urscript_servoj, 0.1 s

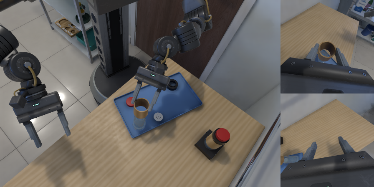R joints 36 84 -25 119 -60 -30 -59, 533 -543 221, 75 -13 -64, -17 -98 0, 72. L joints 61 -12 -54 77 -51 -44 -110, 573 -252 180, 42 -70 -57, -86 -51 0, 54. Torso joints 707. Base. Camera 795 -454 776, -38 32 -87, 57 82 5
servoj([0.6207, 1.4676, -0.4362, 2.0718, -1.0536, -0.5182, -1.0378]) # right
rq_move(88) # right
servoj([1.0563, -0.2023, -0.9502, 1.3429, -0.8946, -0.7651, -1.9226]) # left
rq_move(131) # left
set_torso([0.707])
set_base([0.000, 0.000, 0.0000])

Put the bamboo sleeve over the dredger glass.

servoj([0.6214, 1.4671, -0.4360, 2.0718, -1.0551, -0.5182, -1.0374]) # right
servoj([1.0518, -0.2045, -0.9641, 1.3264, -0.8675, -0.7552, -1.9422]) # left
rq_move(169) # left
set_base([0.000, 0.000, 0.0001])
